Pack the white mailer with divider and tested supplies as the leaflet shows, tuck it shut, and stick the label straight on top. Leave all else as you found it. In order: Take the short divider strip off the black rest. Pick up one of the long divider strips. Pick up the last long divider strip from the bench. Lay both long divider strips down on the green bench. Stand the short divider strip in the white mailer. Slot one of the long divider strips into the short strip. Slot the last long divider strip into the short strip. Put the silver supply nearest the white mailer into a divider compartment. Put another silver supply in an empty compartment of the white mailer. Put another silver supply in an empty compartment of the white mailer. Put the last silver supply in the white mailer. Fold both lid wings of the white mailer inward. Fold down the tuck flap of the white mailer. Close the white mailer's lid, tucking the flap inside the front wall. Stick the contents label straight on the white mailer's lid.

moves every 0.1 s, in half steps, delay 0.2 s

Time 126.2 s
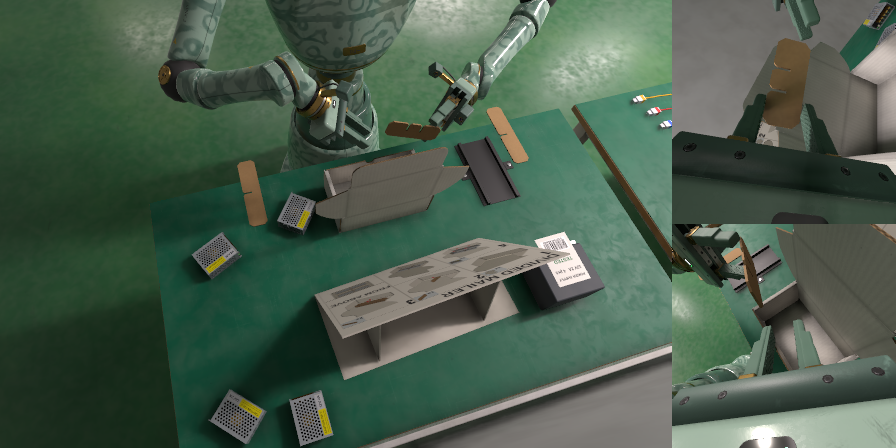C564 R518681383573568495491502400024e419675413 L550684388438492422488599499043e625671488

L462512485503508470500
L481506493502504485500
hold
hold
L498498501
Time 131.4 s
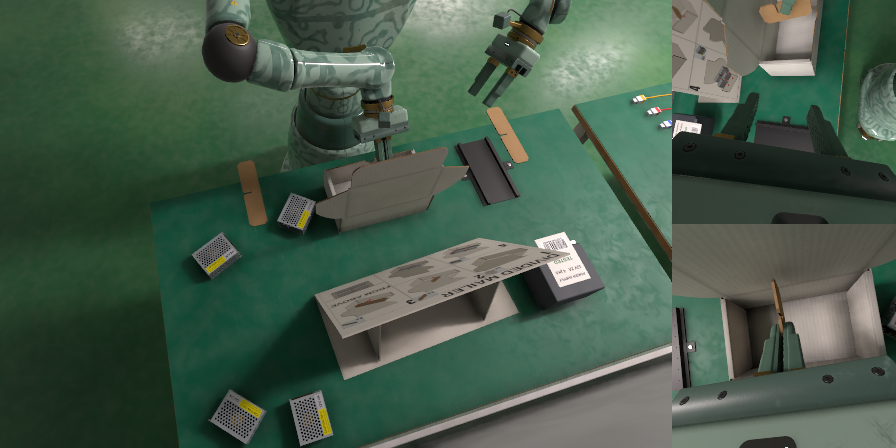C564 R529706379516583446405500470003e458631388 L583681411454574451477543587058e640642503

R500498500 L500498500
hold
hold
R496502501
R492508500
R485518500e496498499
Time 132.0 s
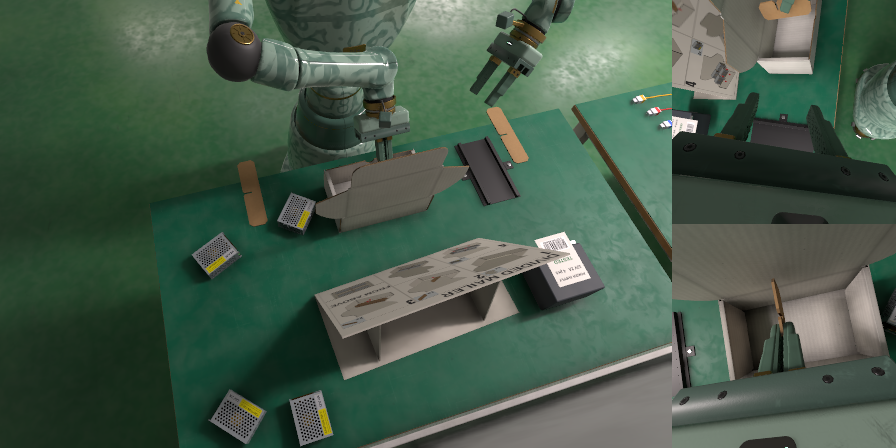C564 R529706379516583446404500471003e459632388 L583681412454574451477543587058e640642503

R483528499500502500500e502494499
R487546500e513498502
R492562500e525506505
R496568501e532510507
R499564503502500499500e534512508
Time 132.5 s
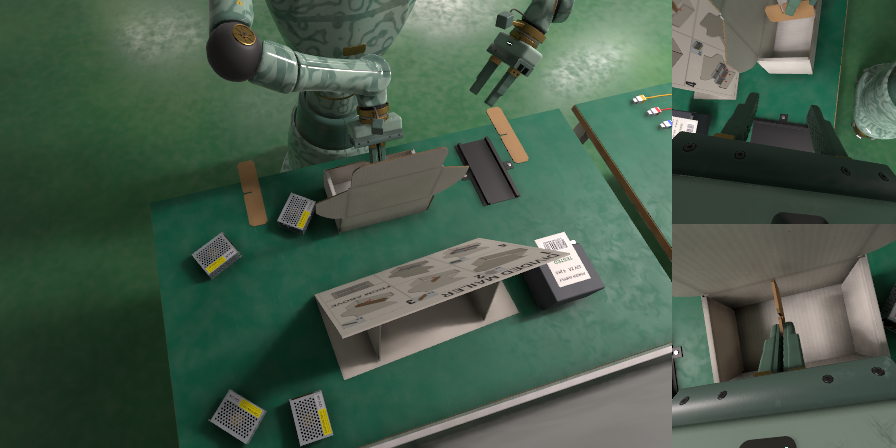C564 R526713379515583446404500472003e460632388 L583681412454574451477543587058e640642503

R501546502e525510507
R501526502e514506504
R498510501
hold
hold
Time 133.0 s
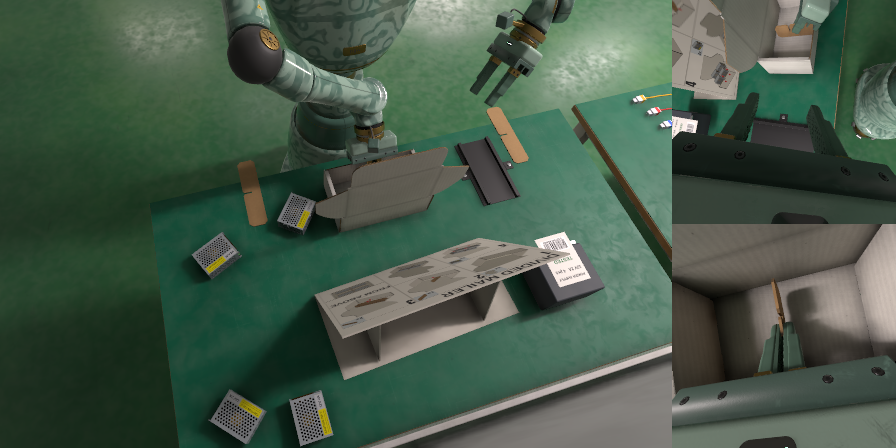C564 R526727379515583447404500472003e467634389 L583681412454574451477543587058e640642503

hold
R501502502
R500506500
R500510500e507502502
R500510500e509500503
R500500500
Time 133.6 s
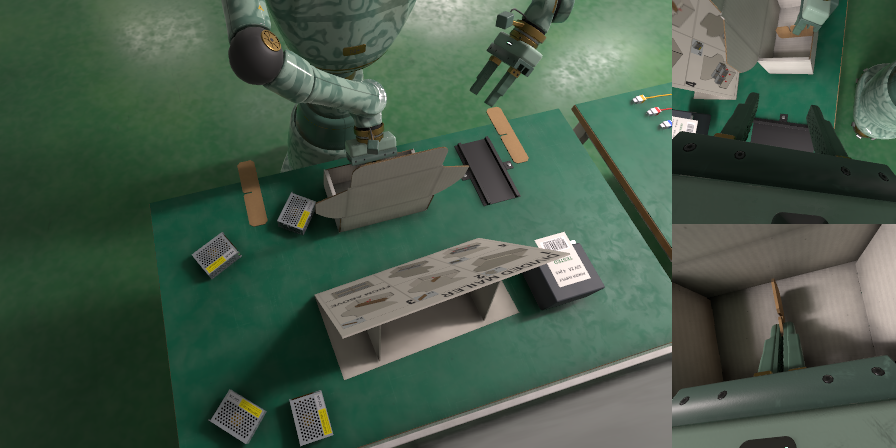C564 R526728379515583447404500472003e467635390 L583681412454574451477543587058e640642503

hold
hold
R498498501
hold
hold
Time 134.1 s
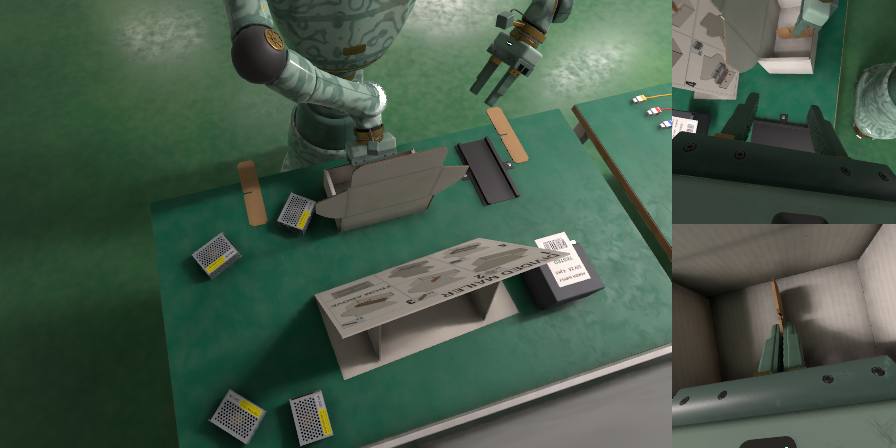C564 R526729379515583447404500472003e468635390 L583681412454574451477543587058e640642503

R500500500500500500511
hold
hold
R499494503 L495500504500498506500
R497488505 L486504509500496515504
R497476509 L476508518503490529500
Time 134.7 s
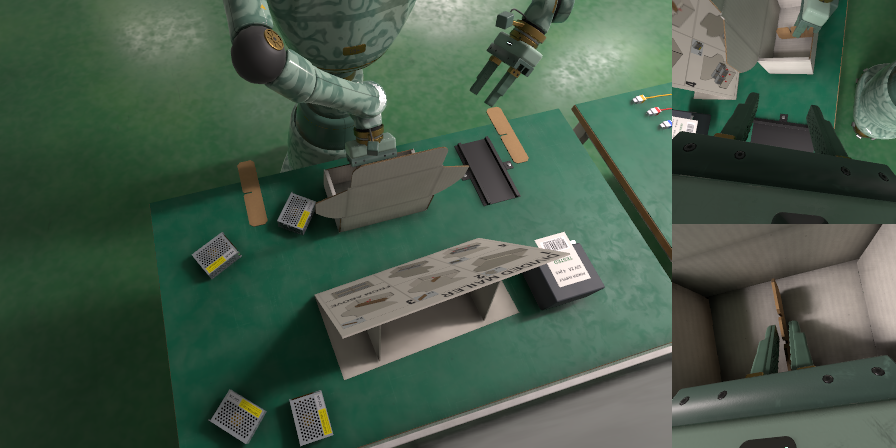C564 R526729379515583447404500472014e468635390 L583681412454574451477543587058e640642503

R494466514 L468510525505484542500
R495454516 L470510524505476551500
R495446516 L479508521506468553500
R496438514 L495512516507462548500
R495432510 L511516513509456543500
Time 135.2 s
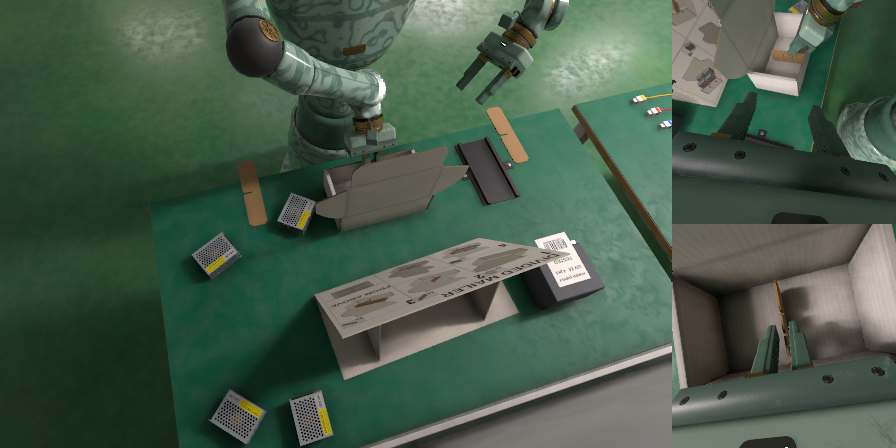C564 R525721382516583447404500472014e467629389 L577684416440560447455530584062e640640510

R496440508 L527522512512450538500
R497458505e498464501 L540530513514448531500
R501476502 L549540516518446524500
L560550525520444517500
L568560535524442509500
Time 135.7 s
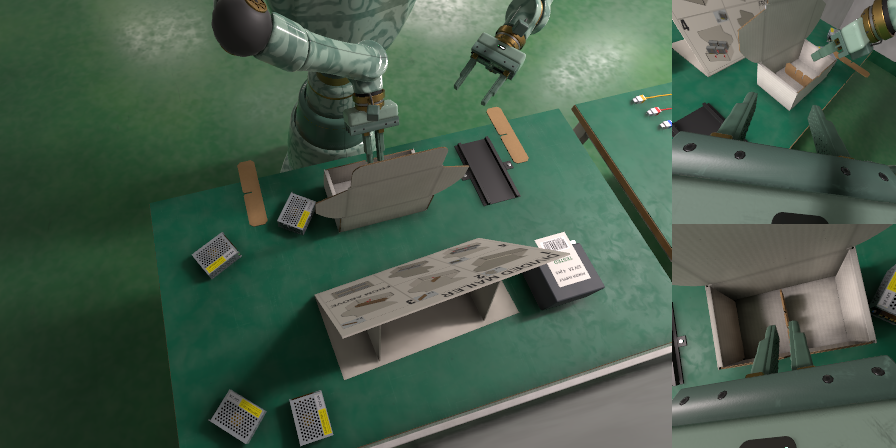C564 R524705384516583447404500472014e464616389 L583690420451544425415496553062e640630518

L571566547528444504500
L572568561530446497500
L571566572531450490500
L566562576532456488500
L561556579531462486500
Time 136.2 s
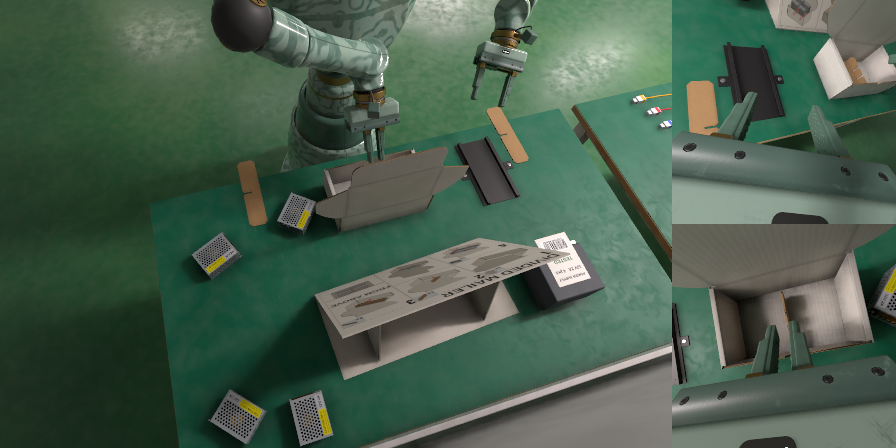C564 R524705384516583447404500472014e464616389 L600706431486559420401485506062e640626518

L547544569525470486500
L530528549518480490500
L515516527511488494500
hold
L500500500
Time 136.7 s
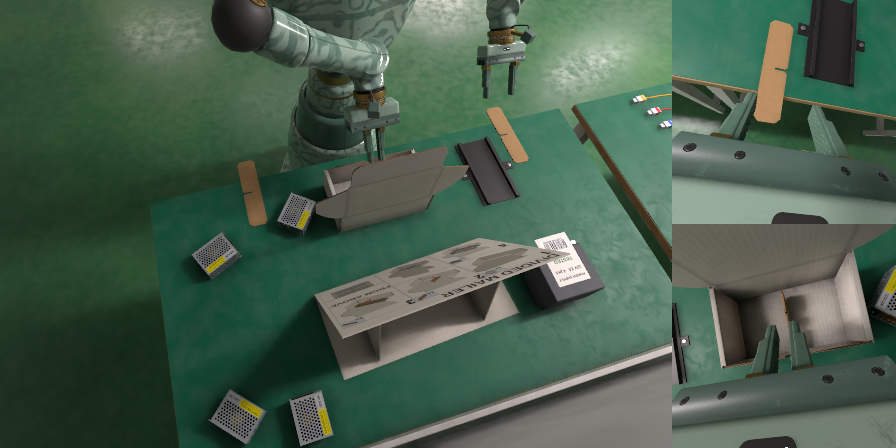C564 R524705384516583447404500472014e464616389 L614719450517576437404498473062e640624519

hold
L500498500
hold
L500500500
L501508497
L505518494
L508534491
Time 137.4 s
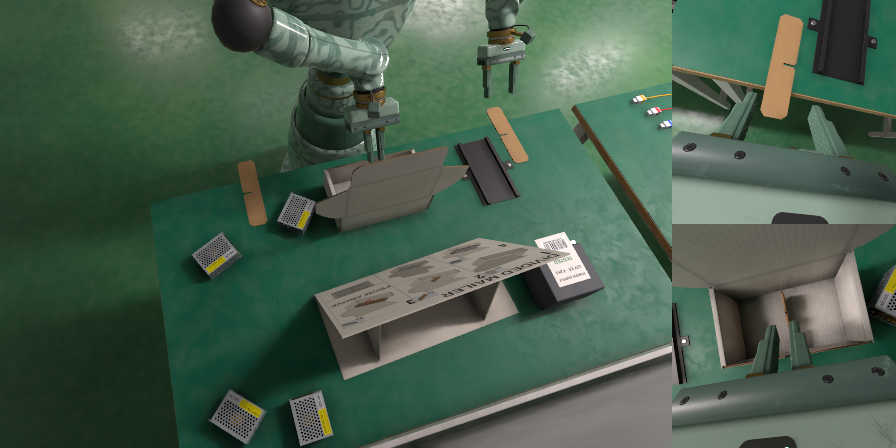C564 R524705384516583447404500472014e464616389 L615720451519577439404500470062e640625519

L509544489499502498500
L510546491
L508542491
L505534494
L502526499
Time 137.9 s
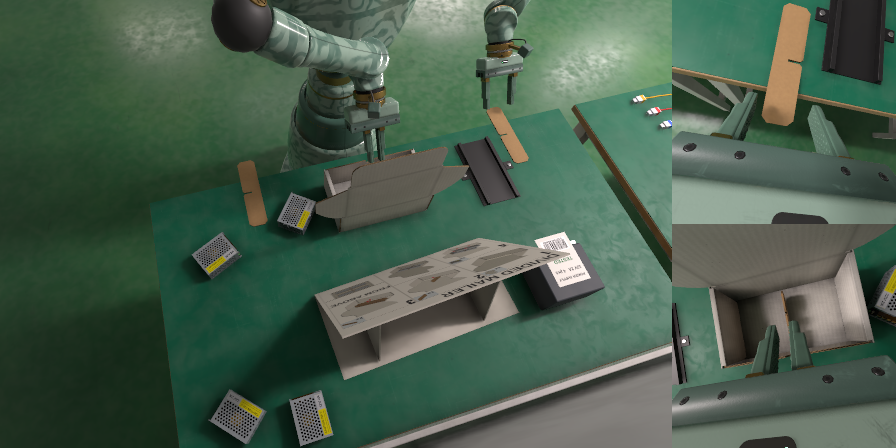C564 R524705384516583447404500472014e464616389 L617729448519576438404500471062e639635521

L501518502
L500510500
hold
hold
L500498500500500500477
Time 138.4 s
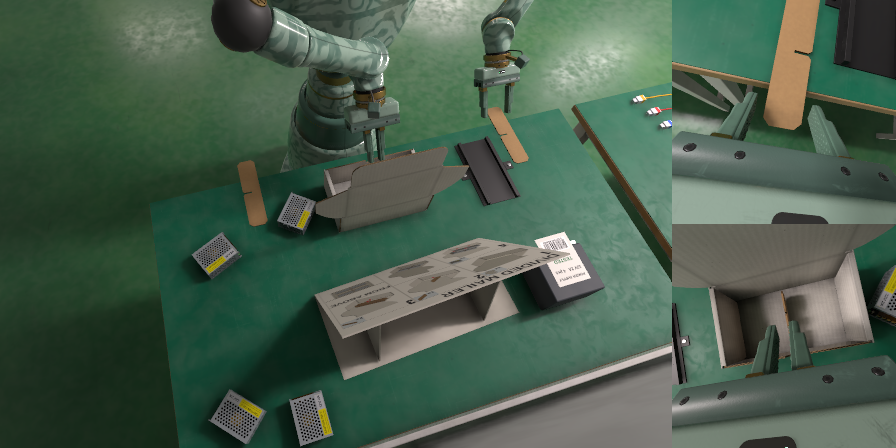C564 R524705384516583447404500472014e464616389 L618736448519577438404500471062e637642521

hold
hold
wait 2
L499500503500500500494
hold
hold
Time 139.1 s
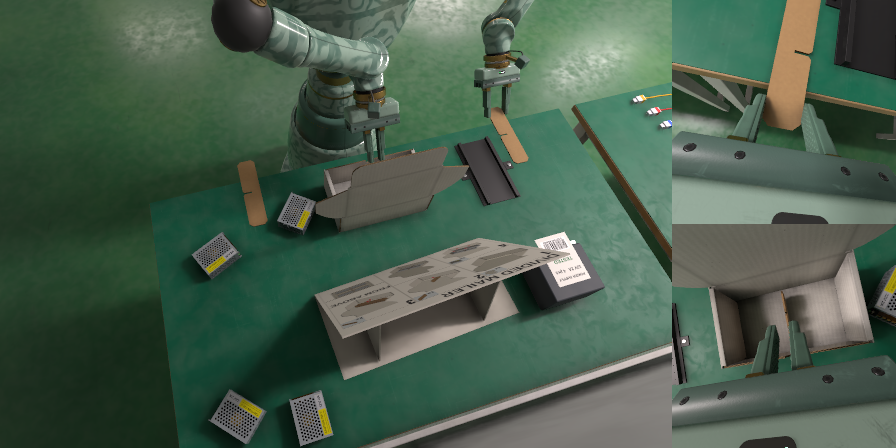C564 R524705384516583447404500472014e464616389 L618736447519577438404500471043e637642521

L500498500
L499488498
L501474496
L501456491
L505444488
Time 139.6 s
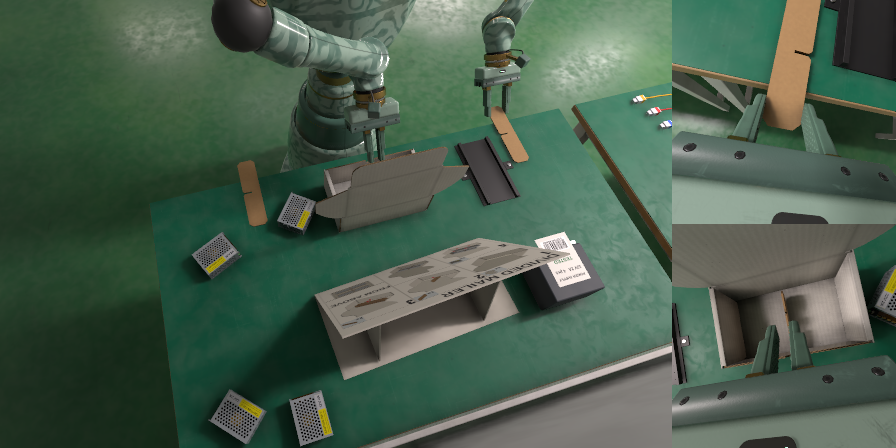C564 R524705384515583447404500472014e464616389 L618734447519577439404500471043e637641521

L505452488
L503466489
L500482494
hold
L500500500
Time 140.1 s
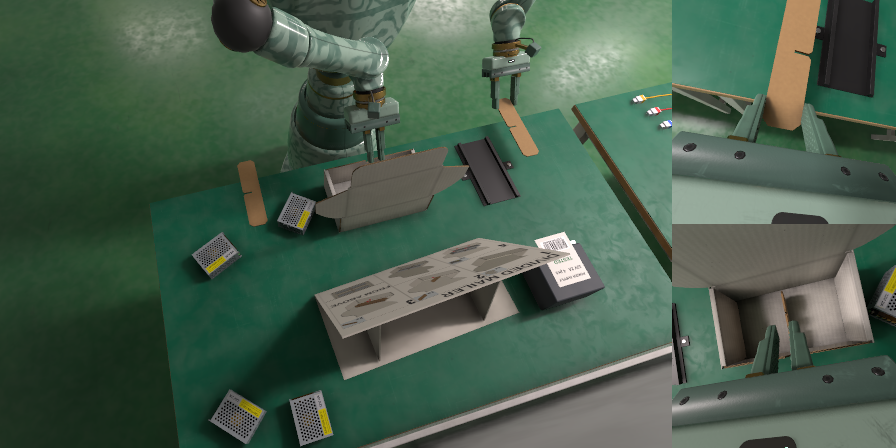C564 R524705384515583447404500472014e464616389 L619723444519577438404500471043e639631519

hold
R498498501500498500500 L497498499499502498500
R498494501503492503500 L491494490496508495500
R501486502507482508510 L479488479490514488500
R499476504515468514500 L461478462483528478500
R498468507521454519500 L444470448476538470500
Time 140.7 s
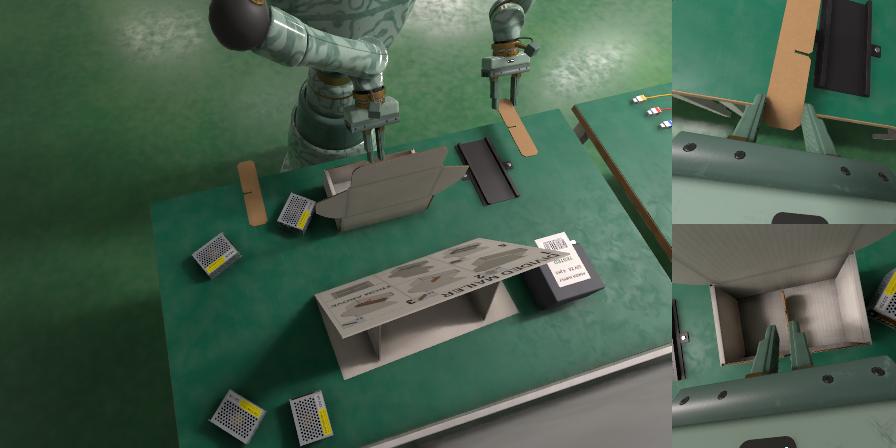C564 R524704384516584449405499468014e463616389 L617722443518575436403503475043e639631519

R498462507524446517500 L435466441471544467500
R498460507526444515500 L430464438468548466500
R498460507525442513500 L428462437470550463500
R499458509524438509500 L426464439469550462500e491550484
R499458509525438507500 L424464440470550463500
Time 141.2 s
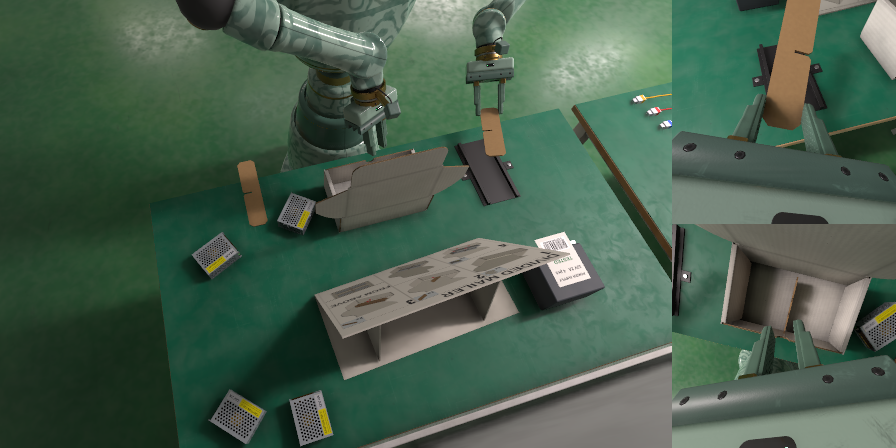C564 R524695386521595477430498429024e454606389 L601714428508553416405529509043e637644520

R497458509526438502500 L424464440470550463500
R497456509525440499500 L425464442470550463500
R497462509522444497500 L424466444470550463500
R498470507518458496500 L422466445470550463500
R500482506511472496500 L422468447470550463500
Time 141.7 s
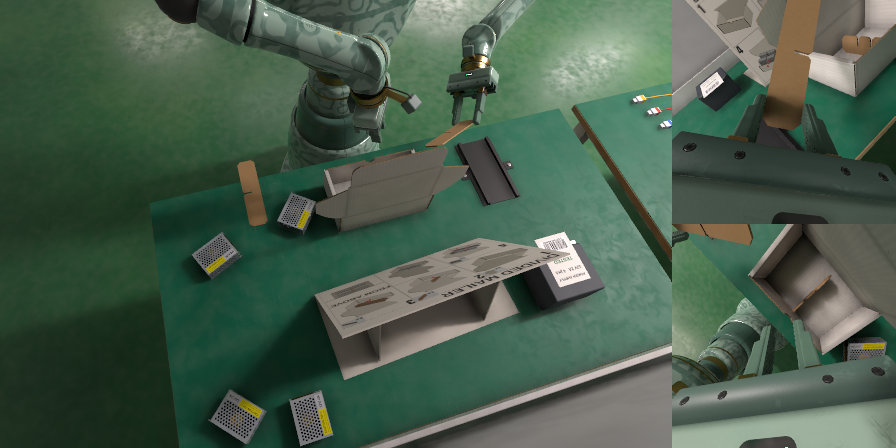C564 R524683389523597511478516404024e446604389 L580705412480529407433565535043e634657514

R499492504506486498500 L422470447472552463500
L423470449472550463500
L426470452472548465500
L434474456475544466500e458556461
L454482466481534474500e458554473
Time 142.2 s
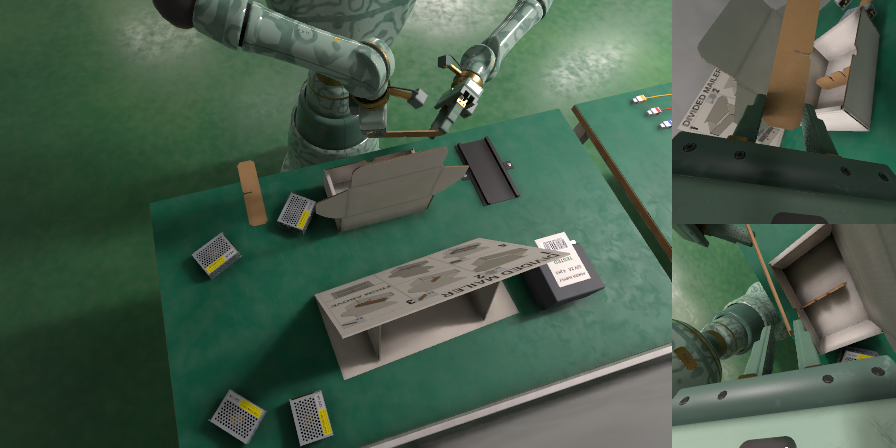C564 R524680390522595523496524403024e445606389 L559697397446517418477591534043e630665500

L473490479488522483500e474530477
L484492490e491508484
R500498500 Le498502494
L501500502500500500500
hold
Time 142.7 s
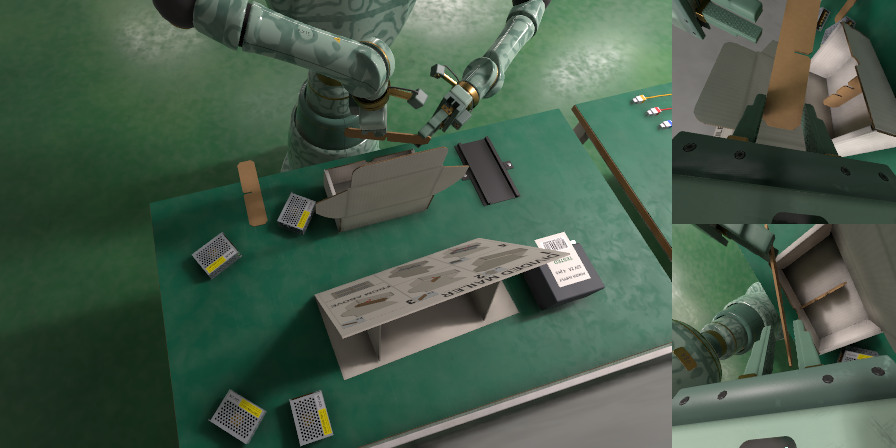C564 R524680389522595523496524403024e445605389 L549693390431518430500597525043e623675492

hold
R499508504500502500500
R500518508498504501500
R504528511499504503500
R506536513499506503500
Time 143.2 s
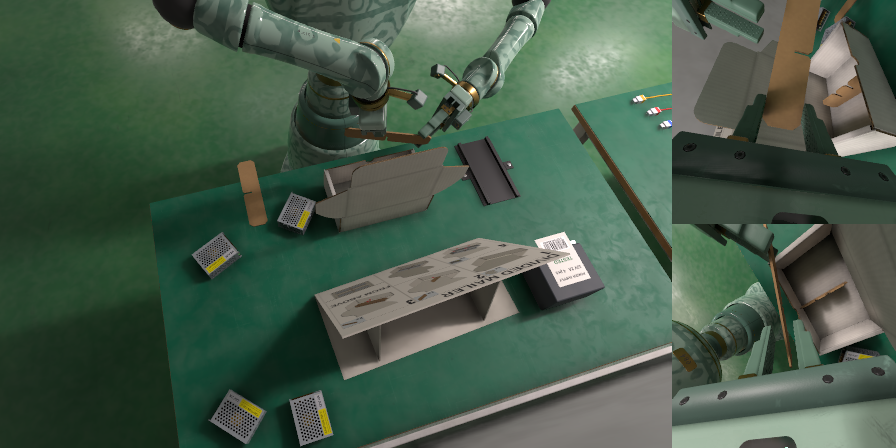C564 R524681390522595522495524403024e445606389 L550694391431518430500597525043e623675492

R506538513499506503500
R506532511
R504522507498500501500
R501512504
R501504502
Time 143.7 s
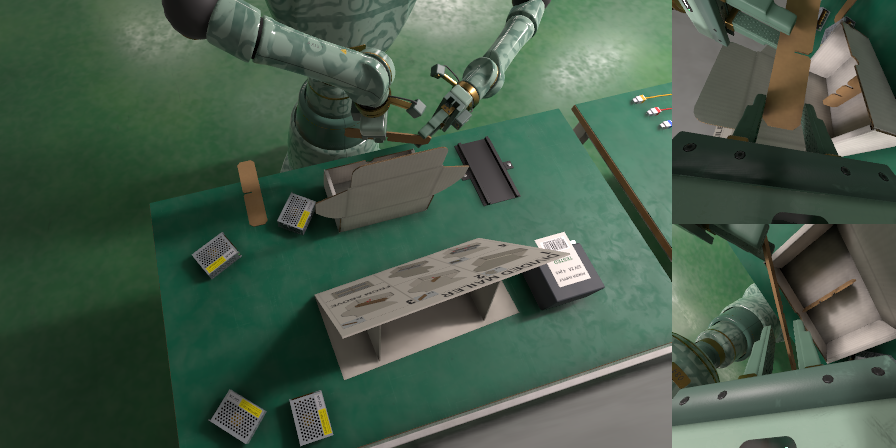C564 R525691393520596520491522403024e449610388 L550694391431518430500597525043e623675492

hold
R500500500500500500494
hold
hold
hold
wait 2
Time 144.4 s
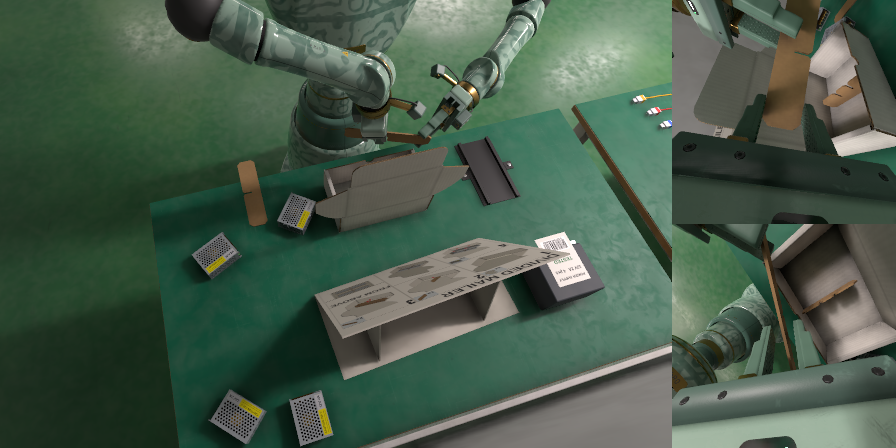C564 R526691393520596520491522403024e449611388 L550694391431518430500597525043e623675492

R499498503500500500494
hold
R500500500500500500496
R500500500
R500500500500500500497
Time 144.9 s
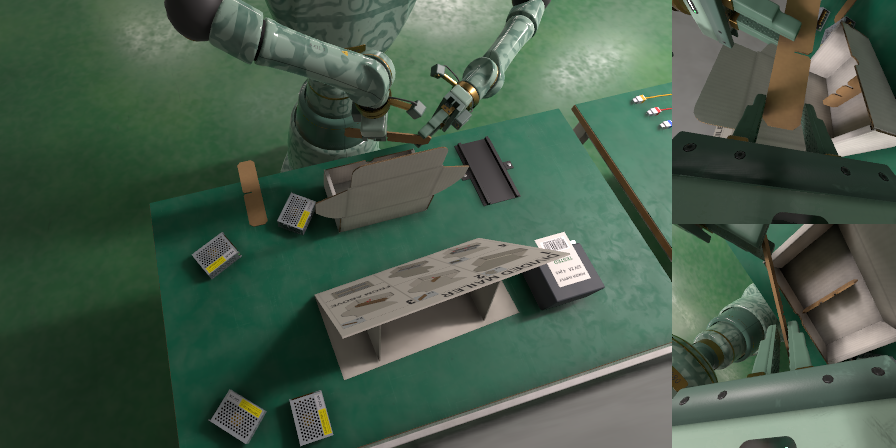C564 R526691393520596520491522403005e449611388 L550694391431518430500597525043e623675492

hold
hold
hold
L499500503500500500515
R499498503500500500504
hold
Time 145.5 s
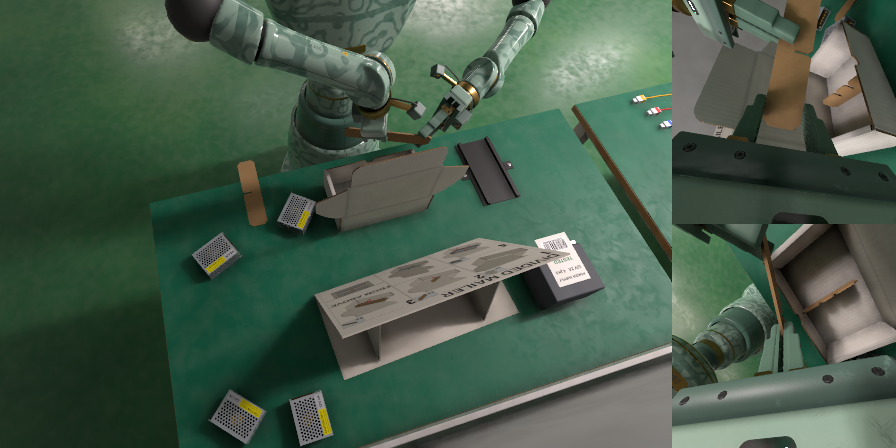C564 R526691393520596520491522403002e449611388 L550694391431518430500597525043e623675492

R500498500 L500498500
L504498505
L510496512
L522492524
L535490537
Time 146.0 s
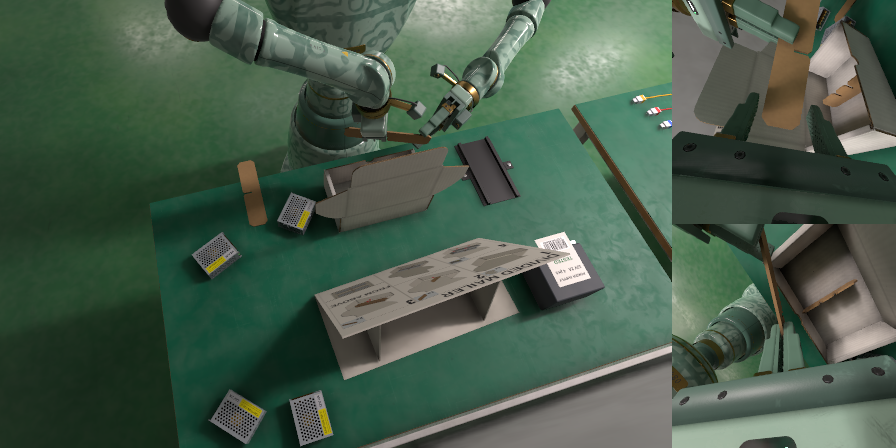C564 R526691393520596520491523403002e449611388 L550694391431518430500597525058e623675492

L537490539
L526492530
L514494517
hold
hold
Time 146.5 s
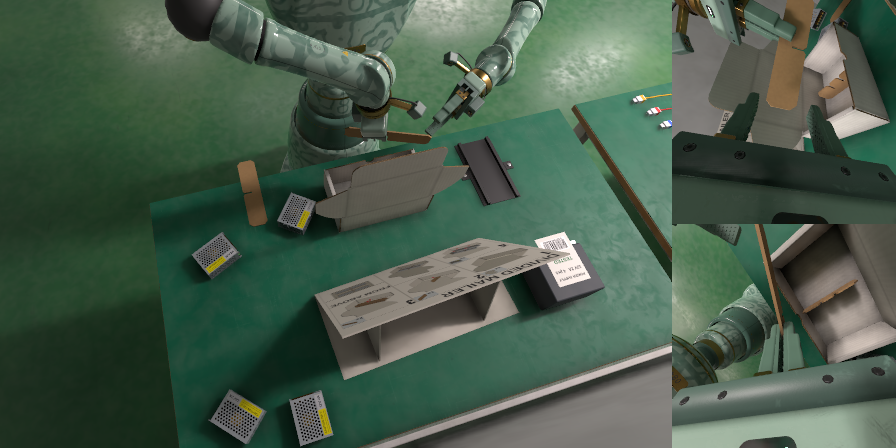C564 R526691393520596520491522403002e449611388 L558691399431518430500597525058e626672503

hold
R499510490495494497500 L507492502508498500500
R497520476489486497500 L515484502516496499500
R493530464484480497500 L522476504523492501500
R493536458484476495500 L525472505526490502500
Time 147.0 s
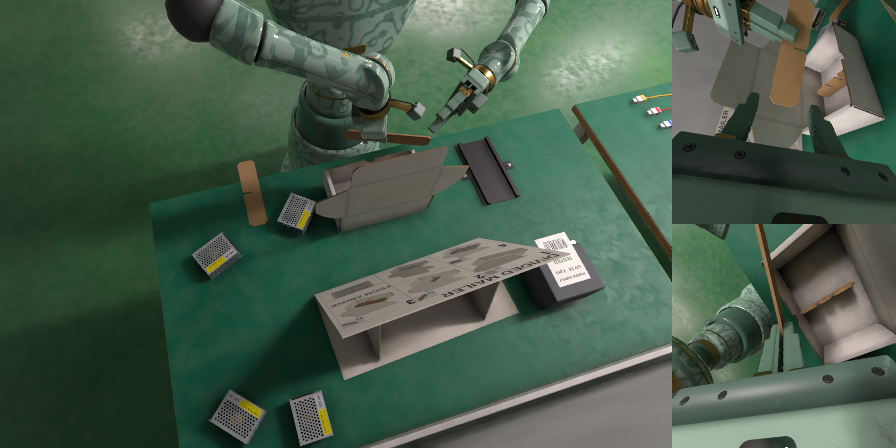C564 R525693391521596518494520402002e449611388 L559690400432521430499596529058e627670503

R492536456482474495500 L529468506528490502500
R492546454479472494500 L538462507536486501500
R493558450477470493500 L547454508546480500500
R496564459482476495500 L553448508552478500500
R499562475491486497500 L555446508554478500500
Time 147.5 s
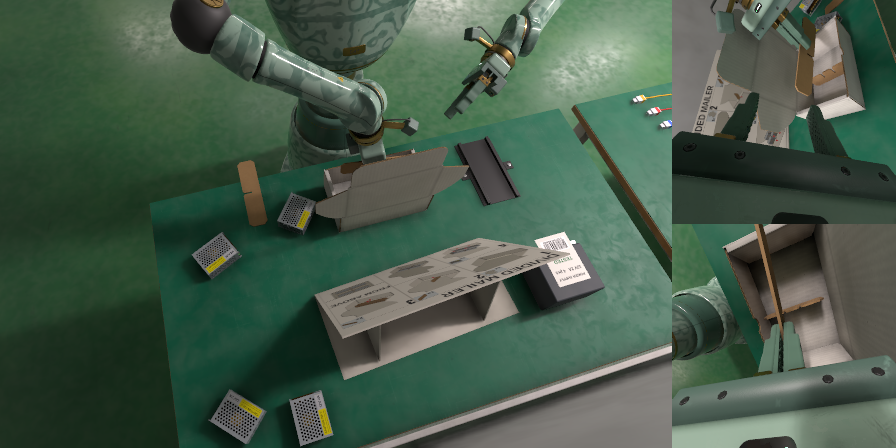C564 R523704380522597507519503402002e449616387 L569681401440540431494584554058e638651500

R499548490 L554448510552480500500
R499532498 L550450512548482500500
R501516502 L537458511538486501500
L526470509527490500500
L514484504515494500500
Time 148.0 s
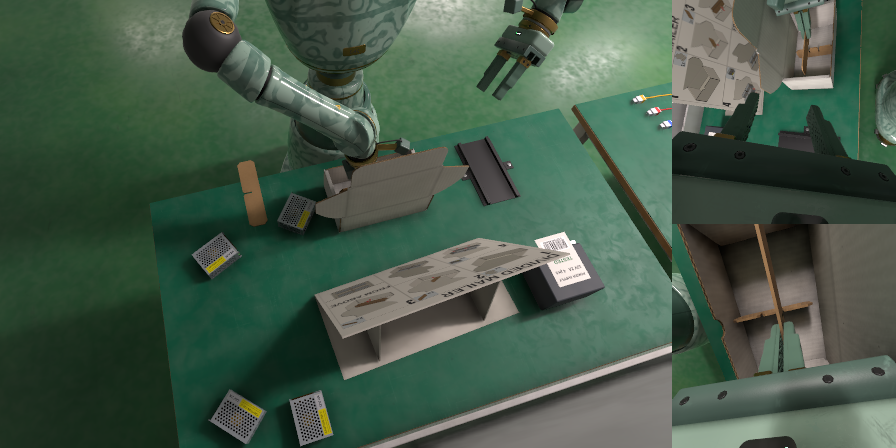C564 R523717375523597503528497404002e451625387 L583667403453570446480551584058e641639498

L503494501506498500500
hold
L500498500
hold
R501500502501500502500
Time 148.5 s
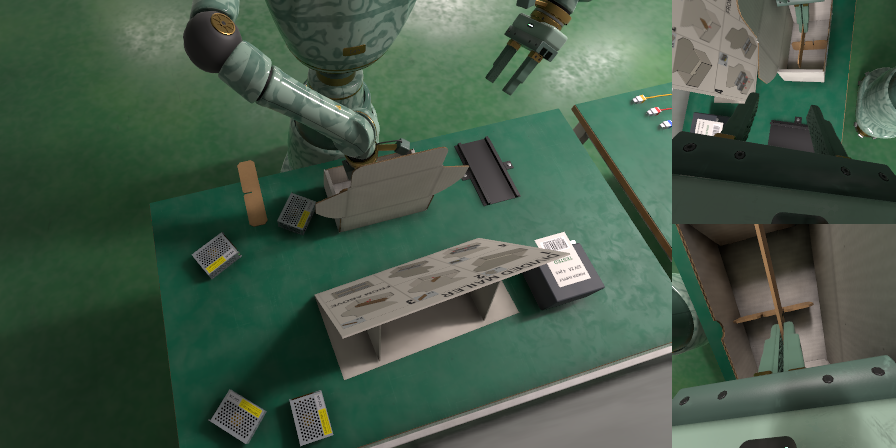C564 R523717375523597503528497404002e451626387 L585664404454575452477542588058e641637495

R501502504503498503500
R499506504
R499508503502500499500
R500510500
R500510500
R500510500
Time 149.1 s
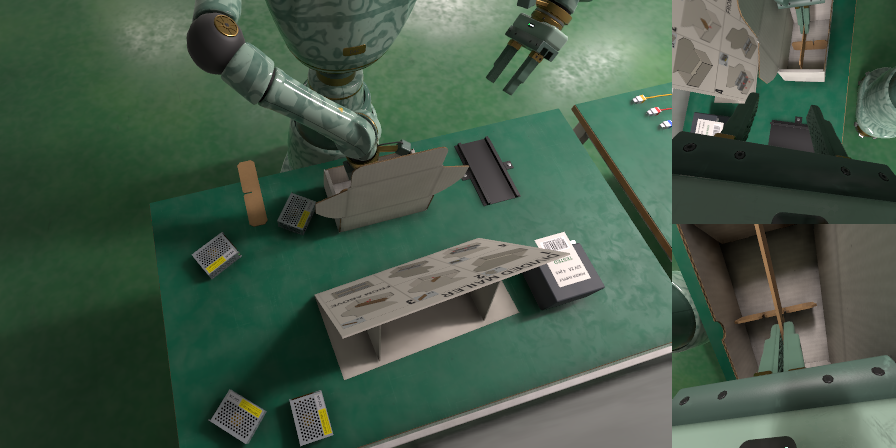C564 R523719375522597505528499404002e452627387 L585664404454575452477543588058e641637495

R500510500
R500510500
R500510500
R501508497
R501508496
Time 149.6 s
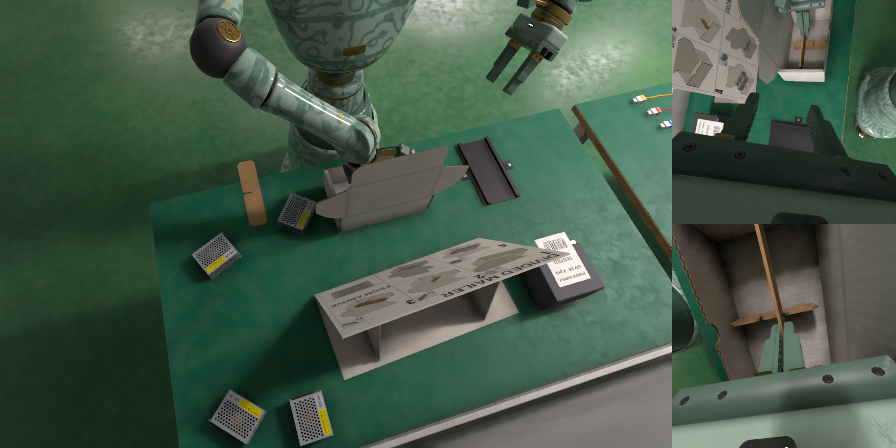C564 R523722375522597505528499404002e453629387 L585664404454575452477543588058e641637495

R501508496
R499510498
R500510500
R501512502
R500510500
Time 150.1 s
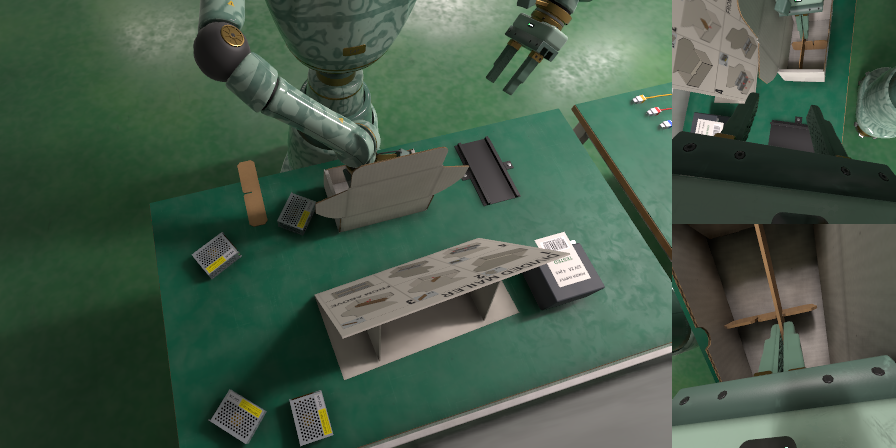C564 R523725374522597505528499404002e454631387 L585664404454575452477543588058e641637495

R500510500
R500510500
R499510503
R499510503
R500510500
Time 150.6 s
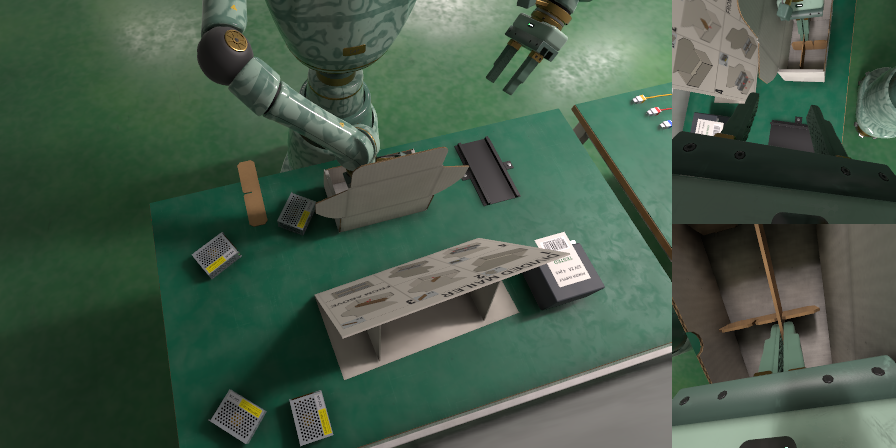C564 R523728374522597505528499404002e455633387 L585664404454575452477543588058e641637495

R500512500
R500500500
hold
hold
hold
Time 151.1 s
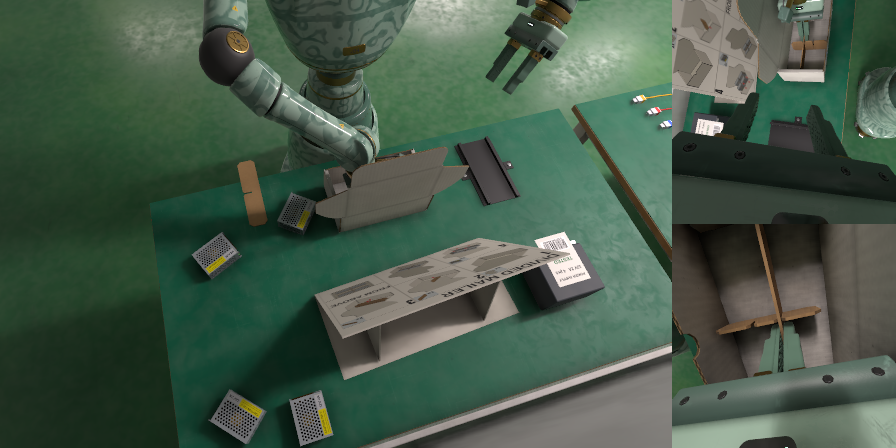C564 R523729374522597505528498404002e455634387 L585664404454575452477543587058e641637495

hold
hold
R500500500500500500510
R500500500500500500508
hold
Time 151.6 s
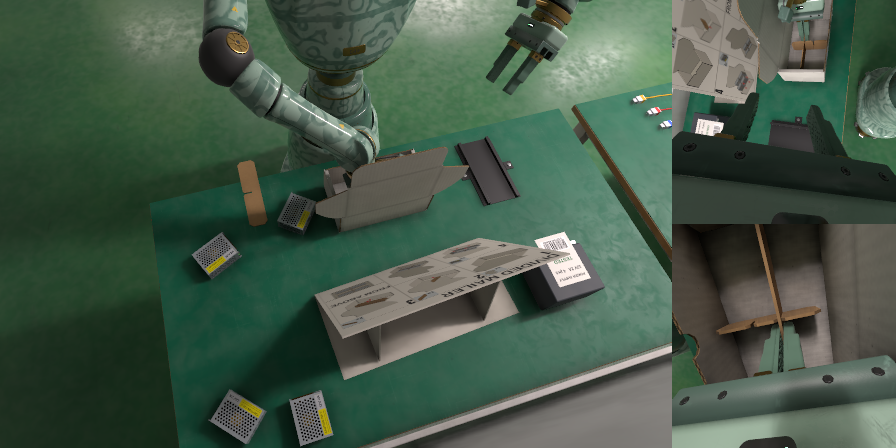C564 R523729374522597505528499404002e455634387 L585664404454575452477543588058e641637495

R498492501
R499482503
R497462503
R496444508500502500515
R480436510500510500500
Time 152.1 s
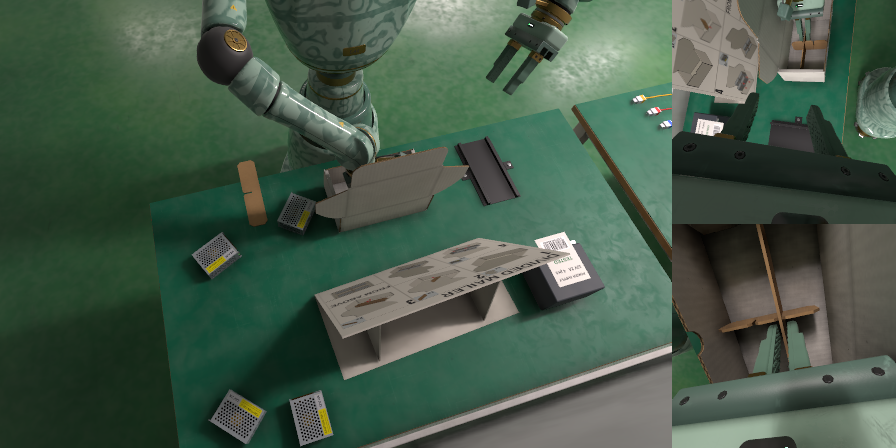C564 R523726374522597505528499404010e454633387 L585664404454575452477543588058e641637495

R459440517501522502540
R433454519503536503500
R410470522503550503510
R396478524503558503500
R392482524503560503500e398488522
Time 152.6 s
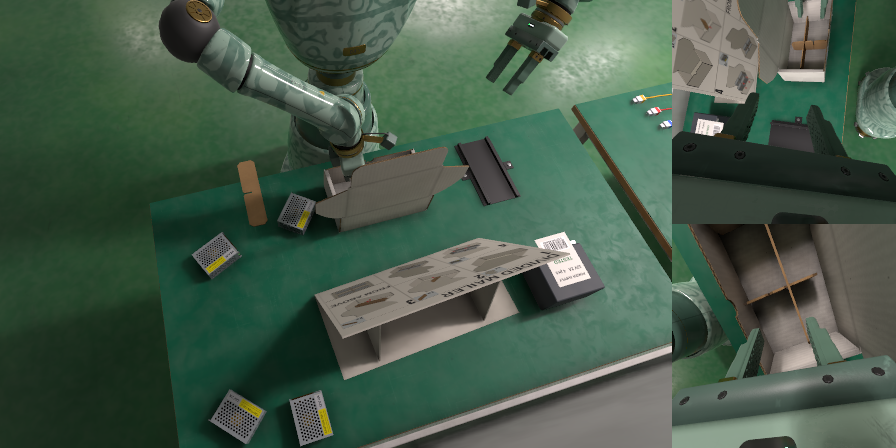C564 R512712378521598501508500400061e443621387 L585664404454575452477543588058e641637495

R392488524503562503500e394504529
R392494524503562503500e389520539
R392508524503562503500e395530546
R390520524503562503500
R393530525503562503500e412538559
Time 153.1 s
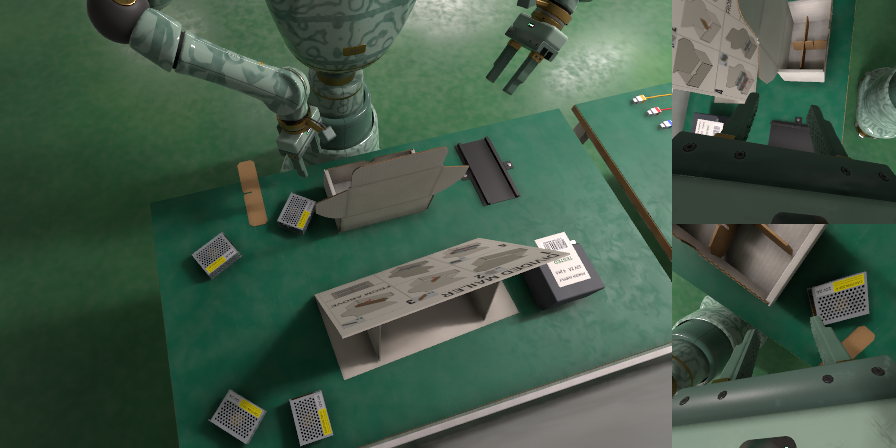C564 R484708386517598492453501412062e415619394 L585664404454575452477543588058e641637495

R392532524504562505500e418538566
R394534523504560505500e429528567
R400532523501556504500e439518565
R422526520501544504500e451518557
R448516514501530502500
